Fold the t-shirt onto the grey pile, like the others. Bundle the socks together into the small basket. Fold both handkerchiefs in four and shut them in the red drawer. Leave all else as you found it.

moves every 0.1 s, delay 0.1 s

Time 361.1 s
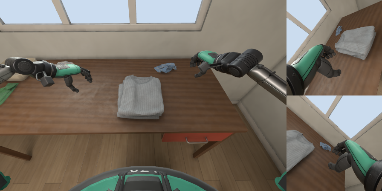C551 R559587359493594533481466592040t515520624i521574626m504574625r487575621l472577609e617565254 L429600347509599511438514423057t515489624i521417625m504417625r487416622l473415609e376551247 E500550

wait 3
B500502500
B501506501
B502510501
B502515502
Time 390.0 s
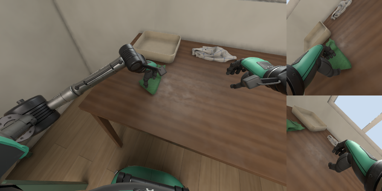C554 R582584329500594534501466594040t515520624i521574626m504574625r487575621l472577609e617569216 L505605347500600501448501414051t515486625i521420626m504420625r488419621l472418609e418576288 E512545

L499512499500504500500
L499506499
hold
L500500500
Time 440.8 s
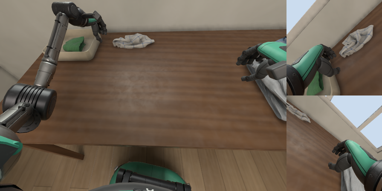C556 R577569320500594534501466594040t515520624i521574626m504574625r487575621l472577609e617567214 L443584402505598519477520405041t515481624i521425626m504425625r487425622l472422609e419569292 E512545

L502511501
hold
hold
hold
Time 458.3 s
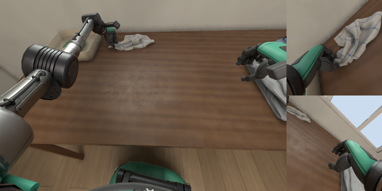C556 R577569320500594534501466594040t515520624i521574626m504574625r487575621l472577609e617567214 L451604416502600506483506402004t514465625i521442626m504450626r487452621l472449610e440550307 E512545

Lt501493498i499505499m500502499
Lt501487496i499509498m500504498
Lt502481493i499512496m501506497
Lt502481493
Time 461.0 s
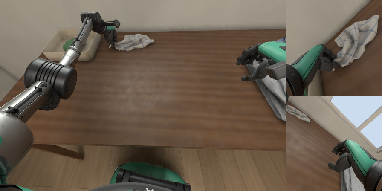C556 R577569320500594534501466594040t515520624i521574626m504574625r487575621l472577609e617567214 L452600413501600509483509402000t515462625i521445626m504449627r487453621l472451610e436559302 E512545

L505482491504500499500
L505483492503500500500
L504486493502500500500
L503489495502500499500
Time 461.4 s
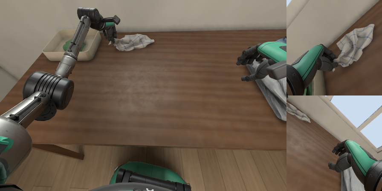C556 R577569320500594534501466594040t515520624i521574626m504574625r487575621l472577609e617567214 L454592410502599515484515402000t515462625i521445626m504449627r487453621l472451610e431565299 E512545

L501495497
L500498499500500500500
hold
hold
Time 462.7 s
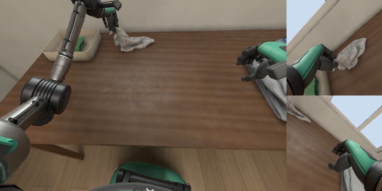C556 R577569320500594534501466594040t515520624i521574626m504574625r487575621l472577609e617567214 L462572401505597522480523405000t515462625i521445626m504449627r487453621l472451610e429568297 E512545

L518471484502502499500
L518472483503503499500
L519473483503504499500
L520474483503504499500
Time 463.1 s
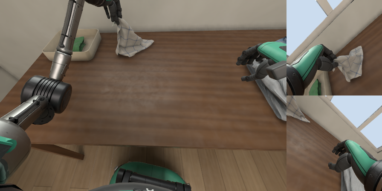C556 R577569320500594534501466594040t515520624i521574626m504574625r487575621l472577609e617567214 L470560395506596526477527406000t515462625i521445626m504449627r487453621l472451610e429567297 E512545

L521474482503503499500
L521475481502503499500
L522475481502504498500
L523476482503504498500
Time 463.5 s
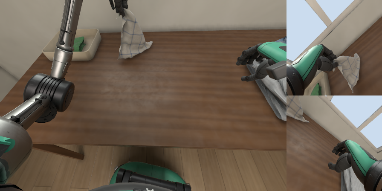C556 R577569320500594534501466594040t515520624i521574626m504574625r487575621l472577609e617567214 L479549387509595530473532409000t515462625i521445626m504449627r487453621l472451610e432566298 E512545

L524477481503503499500
L524477481503503499500
L525478480503504499500
L526479479503504499500
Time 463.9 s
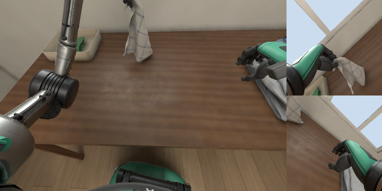C556 R577569320500594534501466594040t515520624i521574626m504574625r487575621l472577609e617567214 L489538379512593534469537412000t515462625i521445626m504449627r487453621l472451610e436564300 E512545

L527479479503503499500
L527481480503503499500
L522485483502503499500
L516490488501502499500
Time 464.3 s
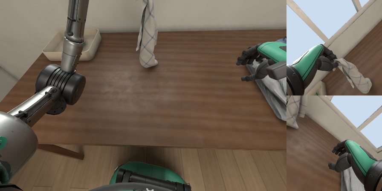C556 R577569320500594534501466594040t515520624i521574626m504574625r487575621l472577609e617567214 L501529371516591538465541416000t515462625i521445626m504449627r487453621l472451610e442562302 E512545

L508495494
L502498498
hold
hold
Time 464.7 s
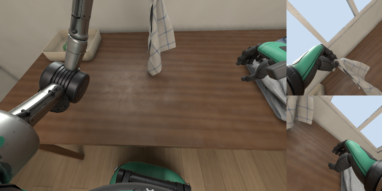C556 R577569320500594534501466594040t515520624i521574626m504574625r487575621l472577609e617567214 L505527367517591539464542417000t515462625i521445626m504449627r487453621l472451610e444561303 E512545

hold
hold
hold
B496495505
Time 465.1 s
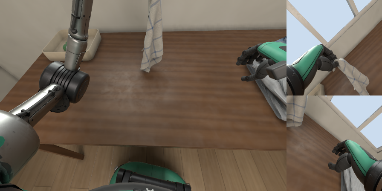C556 R577569320500594534501466594040t515520624i521574626m504574625r487575621l472577609e617567214 L505527367517591539464542417000t515462625i521445626m504449627r487453621l472451610e444561303 E512545

B490487515
B483478525
B477472532
B474468537
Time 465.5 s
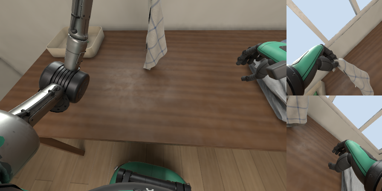C556 R577569320500594534501466594040t515520624i521574626m504574625r487575621l472577609e618567213 L505527367517591538465542416000t515462625i521445626m504449627r487453621l472451610e445560302 E512545

B475468537
B478471533
B483478526
B490487516
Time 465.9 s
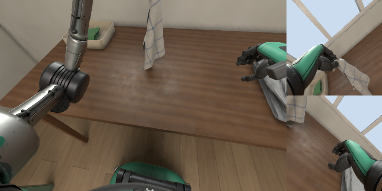C556 R577569320500594534501466594040t515520624i521574626m504574625r487575621l472577609e617568215 L505527367517591539464542417000t515462625i521446625m504449627r487453621l472451610e444561303 E512545

hold
L497501503500500500500
hold
hold
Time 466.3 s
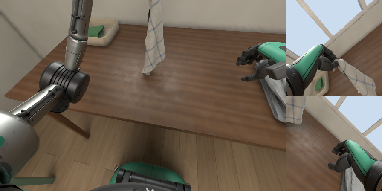C556 R577569320500594534501466594040t515520624i521574626m504574625r487575621l472577609e617567214 L505527367517591539464542417000t515462625i521446625m504449627r487453621l472451610e444561302 E512545

hold
hold
hold
hold
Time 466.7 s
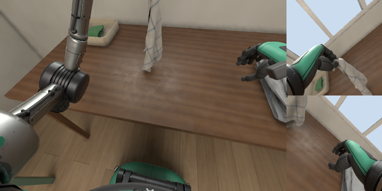C556 R577569320500594534501466594040t515520624i521574626m504574625r487575621l472577609e617567214 L505527367517591539464542417000t515462625i521446625m504449627r487453621l472451610e444561303 E512545

hold
hold
R500499499 L500498499
R500494499e499496500 L500493499e501495498
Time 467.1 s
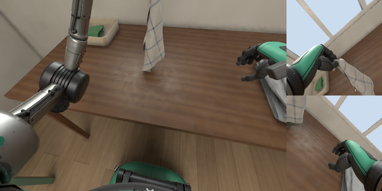C556 R577569320500594534501466594040t515520624i521574626m504574625r487575621l472577609e617567214 L505527367517591539464542417000t515462625i521446625m504449627r487453621l472451610e444561303 E512545

R500486499e497490499 L499485498e502487496
R500477499501500500500e496483499 L499477498501500500500e502479493
R499473499e497479500 L499473498e503475493
R499473499e497478501 L500473499e503474494
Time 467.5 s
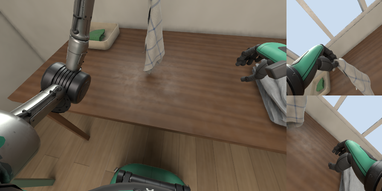C555 R578569322500594534501466594040t515520624i521574626m504574625r487575621l472577609e617569216 L505526369517590539464543417000t515462625i521446625m504449627r487453621l472451610e445560303 E512545

R500477500e497479500 L501477500e502476494
R500479501e497480499 L500480501e501477494
R500482500e496481498 L500482500e500479493
R500481500e496481498 L500482500e501479493
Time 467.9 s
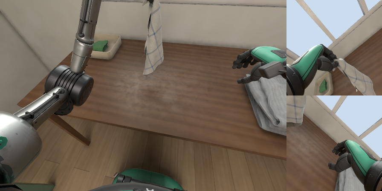C552 R579569326500594535501465594040t515520624i521574626m504574625r487575621l472577609e616570220 L507526373517590540464543417000t515462625i521446625m504449627r487453621l472451610e447560305 E512545

R500481500e496480499 L500481500e501479494
R500483500e496481498 L500484501e501481493
R500491500499500500500e496486497 L500491502e501487493
R500498500 L500499501499500500500
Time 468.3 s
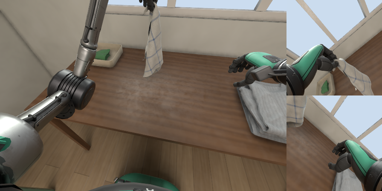C550 R580572330500594535501465594040t515520624i521574626m504574625r487575621l472577609e615573223 L508529377517590540464543417000t515462625i521446625m504449627r487453621l472451610e449562306 E512545

hold
hold
R500498501
L500497500
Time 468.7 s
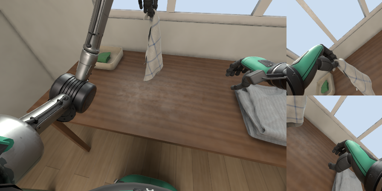C550 R580574331500594534502466594040t515520624i521574626m504574625r487575621l472577609e615574223 L508532378517591539464542417000t515462625i521446625m504449627r487453621l472451610e449563306 E512545

hold
hold
hold
E490489
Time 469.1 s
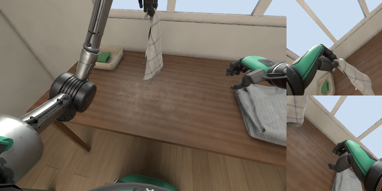C550 R580574331500594534502466594040t515520624i521574626m504574625r487575621l472577609e615574224 L508531379517591539464542417000t515462625i521446625m504449627r487453621l472451610e449563306 E512545

E471468
E454450
E452448
E467464
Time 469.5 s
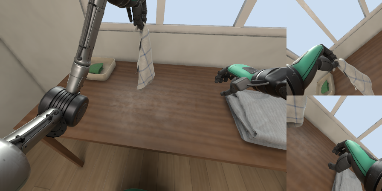C544 R570576336497594534493466594040t515520624i521574626m504574625r487575621l472577609e615576233 L494533377513591540472542414000t515462625i521446625m504449627r487453621l472451610e442565300 E507539

hold
hold
hold
hold
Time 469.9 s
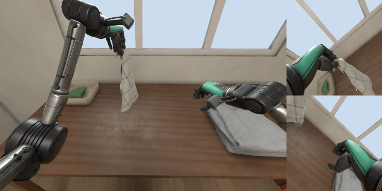C537 R557579342493594533482466592040t515520624i521574626m504574625r487575621l472577609e613579244 L477536375509591541481542411000t515462625i521446625m504449627r487453621l472451610e434568292 E500532

hold
hold
R497500502t500496501i500504500m500504501r500504500l500504500 L500499500500503500500
R493502505500499500500t500494501i500506500m500506501r500506500l500505500 L500499500500506500500e491497499
R488503509500498500500t500495500m500505500l500505500 L499499500500508500500e485494499
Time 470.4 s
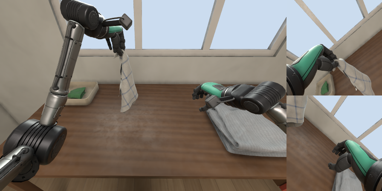C537 R556579343493594533482466592044t515517624i521576626m504576625r487577621l472579609e613579245 L477536375510591541479542412000t515462625i521446625m504449627r487453621l472451610e434568292 E500532

R484504511501497500500 L498498500500511500500
R483504511501497500500 L499499501499513500500
R484505511501498500500t500499500 L499499501499513501500
R484505511501498500500 L500498500500512501500
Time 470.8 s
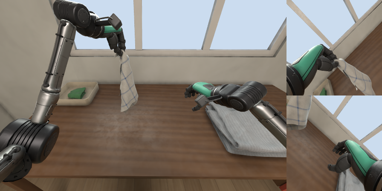C537 R550581348492594533478466591051t515514624i521580626m504580625r487580621l472583609e609581250 L477536375516591538464541416000t515462625i521446625m504449627r487453621l472451610e430566292 E500532

R483504511501497501500 L500498500500512500500
R483504512501497501500 L499498501499513500500
R484504512501498500500 L499498501499513500500
R484505511500498500500 L499498501499512500500
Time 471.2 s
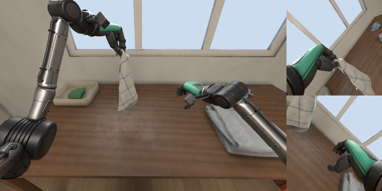C537 R543584353490594534475465590052t515513624i521580626m504580625r487580621l472583609e604584256 L477535375522591534449540424000t515462625i521446625m504449627r487453621l472451610e429564292 E500532

R484505511500497500500 L500498500499512500500
R484504511501497500500 L500498500500513500500
R484504512501498500500 L500498501500513500500
R483505512501498501500 L499499501499512501500
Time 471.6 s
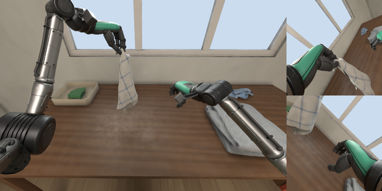C537 R535586358489593534472464589052t515513624i521580626m504580625r487580621l472583609e599585261 L477535375528592529435540435000t515462625i521446625m504449627r487453621l472451610e429561293 E500532

R484505511501497501500 L499498501499512501500
R484504511501497500500 L499498501500512500500
R484504511501498500500 L500498500500512500500
R483505511501498500500 L500499500499513500500
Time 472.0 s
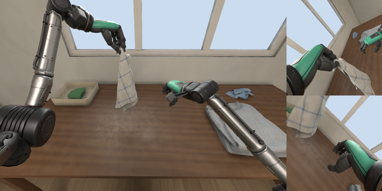C537 R528588363487593534468464588052t515513624i521580626m504580625r487580621l472583609e593586266 L477534375532592523424539447000t515462625i521446625m504449627r487453621l472451610e430557295 E500532

R484504511501497500500 L500498501499512501500
R487503509 L500498501500510501500
R491502506 L500499500500507500500
R495501503500499500500
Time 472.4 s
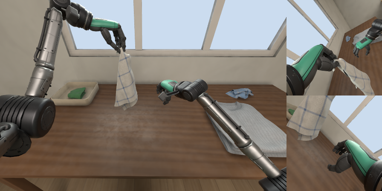C537 R522590367486593535466463586052t515513624i521580626m504580625r487580621l472583609e588587270 L477534375534593516416538461000t515461625i521446625m504449627r487453621l472451610e431550297 E500532

L500499499500501500500
hold
L500499500
hold
hold
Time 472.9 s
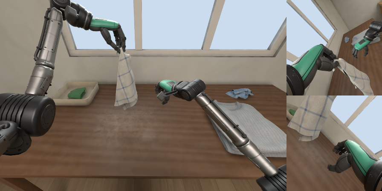C537 R521590368486593534465463586052t515513624i521580626m504580625r487580621l472583609e587587271 L477534375535593515416538462000t515461625i521446625m504449627r487453621l472451610e432549297 E500532

hold
hold
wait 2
R498501500499500503500t500503500i500498500m500498500r500498500l500498500 L500499500
R496502501498500507500t500504500m500499500 L500498500
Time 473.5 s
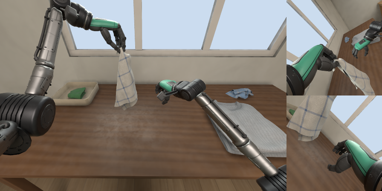C537 R521590368486593534465463586052t515513624i521580626m504580625r487580621l472583609e587587271 L477534375535593515416538462000t515461625i521446625m504449627r487453621l472451610e432549297 E500532

R493503502496501510500t501512499i500494499m500497500 L500497500
R491504502495501513500t500503500i500498500m500499500 L500496500e496496500
R491505503494500514500t500498500i500501500 L500496499e493495500
R490505502494500514500i500502500 L499496499e494496500
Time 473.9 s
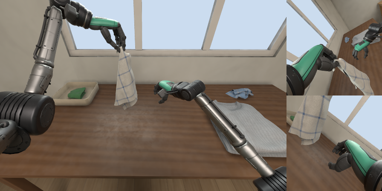C537 R518591368473592530471463588040t516521624i521575625m504578625r487579621l472581609e585588270 L477533376535593515416538462000t515461625i521446625m504449627r487453621l472451610e431548297 E500532

R490504502494500514500 L500495500
R490505502494500514500 L500496500
R490504503495500514500 L501496499
R491505503495501514500 L500497499
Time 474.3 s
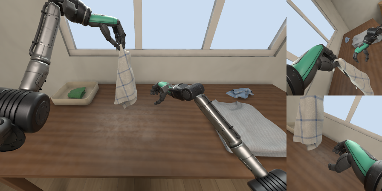C537 R513593369454586521478466592046t515516624i521577625m504578625r487579621l472581609e582590270 L477531375534593516416538462000t515461625i521446625m504449627r487453621l472451610e430546297 E500532

R490505502494501514500 L500496500
R490505502494500514500 L500496500
R489505502494500514500 L500496500
R489506502495500514500 L500496500
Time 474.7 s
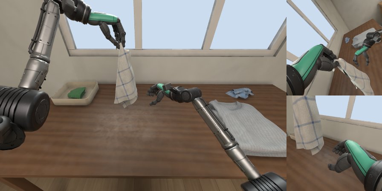C537 R508595370437577514486471595047t515516624i521577625m504578625r487579621l472581609e578593269 L477529375535593515416538462000t515461625i521446625m504449627r487453621l472451610e430545297 E500532

R490506502495500514500 L500496499
R490505503494501514500 L500496499
R489505502494501514500 L500496500
R489506502494500514500 L500496500
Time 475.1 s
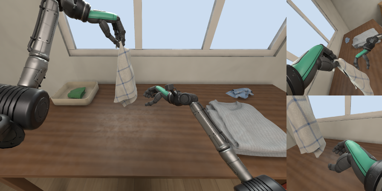C537 R503596371423563508492477597047t515516624i521577625m504578625r487579621l472581609e574595268 L477528375534593516416538462000t515461625i521446625m504449627r487453621l472451610e430544297 E500532

R490506502494500514500 L500496499
R490506502494501514500 L500496499
R489506502495501514500e493501499 L500496500
R488505502495500514500e497499502 L500495500
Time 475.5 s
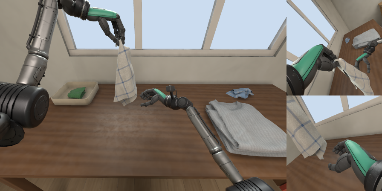C537 R498599372411546504496485599047t515516624i521577625m504578625r487579621l472581609e568597267 L477526375534593515416538462000t515461625i521446625m504449627r487453621l472451610e430542297 E500532

R489506502494500514500e497499502 L500495499
R489507501494500514500e495500502 L500497499
R489506502495501514500e493500502 L500496500
R489505502495501514500e490500502 L500496500
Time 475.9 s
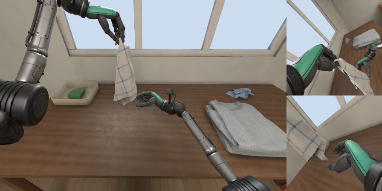C537 R493601372404526501499493600047t515516624i521577625m504578625r487579621l472581609e566596268 L477525375534593515416538462000t515461625i521446625m504449627r487453621l472451610e431541298 E500532

R491504501495500511500e489501501 L500497500
R493503501496500508500e490501500 L500497499
R496502500
hold
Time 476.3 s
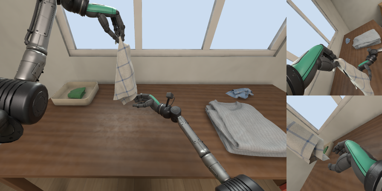C537 R488602373400510500500500600047t515516624i521577625m504578625r487579621l472581609e562597269 L477524375534593515416538462000t515461625i521446625m504449627r487453621l472451610e431540298 E500532

L500500500
hold
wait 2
R497500500
R494501501
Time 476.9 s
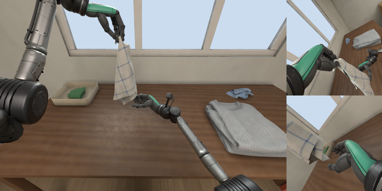C537 R488602373400509500500500600047t515516624i521577625m504578625r487579621l472581609e562597269 L477524375534593515416538462000t515461625i521446625m504449627r487453621l472451610e431540298 E500532

R489501501
R487501501
R486501501
R485501501
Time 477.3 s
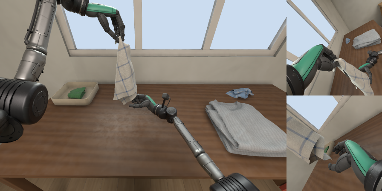C537 R483603374400509500500500600047t515516624i521577625m504578625r487579621l472581609e559596270 L477524375534593515416538462000t515461625i521446625m504449627r487453621l472451610e431540298 E500532

R485501501
R486502501
R489502501
R492501501
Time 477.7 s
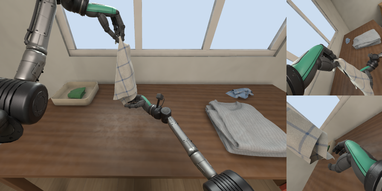C537 R477604374400509500500500600047t515516624i521577625m504578625r487579621l472581609e555595271 L477524375534593515416538462000t515461625i521446625m504449627r487453621l472451610e431540298 E500532

R496500500
R499499500
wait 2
Rt500505500i500496500m500495500r500495500l500494500
hold
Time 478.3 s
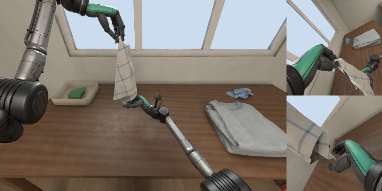C537 R476604374400509500500500600047t515516624i521577625m504578625r487579621l472581609e553595272 L477524375534593515416538462000t515461625i521445625m504449627r487453621l472451610e431540298 E500532

Rt500505500i500496500m500495500r500495500l500494500
Rt500504500i500496500m500495500r500495500l500494500
Rt500504500i500496500m500495500r500495500l500495500
Rt500504500i500496500m500495500r500495500l500495500
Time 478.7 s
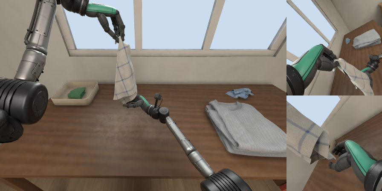C537 R476604374400509500500500600036t515521624i521573625m504572625r487572621l472573609e553595272 L477524375534593515416538462000t515461625i521446625m504449627r487453621l472451610e431540298 E500532

Rt500504500i500496500m500495500r500495500l501495500
Rt500504500i500496500m500495500r500495500l501495500
Rt500504500i500496500m500495500r500495500l500495500
Rt500504500i500496500m500495500r500495500l500495500
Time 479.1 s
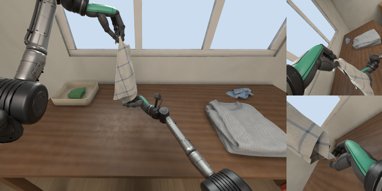C537 R476604374400509500500500600025t515526624i521567625m504565625r487566621l473566609e553595272 L477524375534593515416538462000t515461625i521446625m504449627r487453621l472451610e431540298 E500532

Rt500505500i500496500m500495500r500495500l500495500
Rt500505500i500496500m500495500r500495500l500495500
Rt500505500i500496500m500495500r500495500l500495500
Rt499505500i500496500m500495500r500495500l500495500
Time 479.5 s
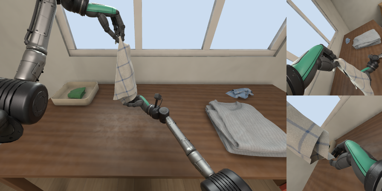C537 R476604374400509500500500600014t516531624i521562625m504559625r487560622l472560609e553595272 L477524375534593515416538462000t515461625i521445625m504449627r487453621l472451610e431540298 E500532

Rt499505500i500496500m500495500r500495500l500495500
Rt500505500i500495500m500495500r500495500l500495500
Rt500505500i500495500m500495500r500495500l500495500
Rt500505500i500495500m500495500r500495500l500495500
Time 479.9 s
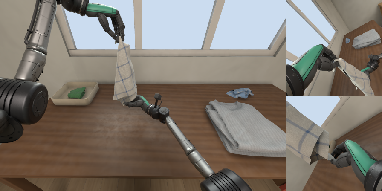C537 R476604374400509500500500600003t515537625i521557625m504553625r487554622l472554609e553595272 L477524375534593515416538462000t515461625i521446625m504449627r487453621l472451610e431540298 E500532

Rt500505500i500495500m500495500r500495500
Rt500506500i500495500
Rt500507499i500494499
Rt500506498i500496499
